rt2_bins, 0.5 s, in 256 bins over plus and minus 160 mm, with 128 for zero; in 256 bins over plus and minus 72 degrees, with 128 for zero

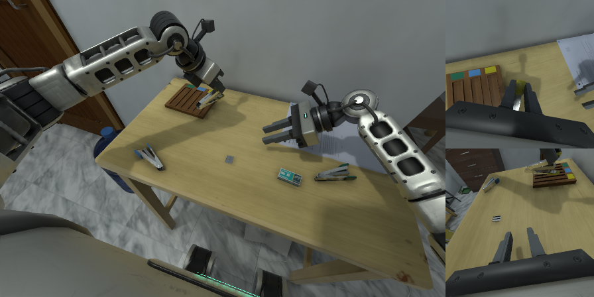R 472 6 44, -11 81 -57, 99 13 0, 31. L 563 180 103, 50 -30 -81, -52 -85 0, 18. Base. Head 18 52. Camera 111 23 420, 58 18 -79, 30 -95 0

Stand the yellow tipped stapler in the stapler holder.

0 128 128 128 128 128 128 184 162 169 127 128 128 168 222 128 128 128 128 128
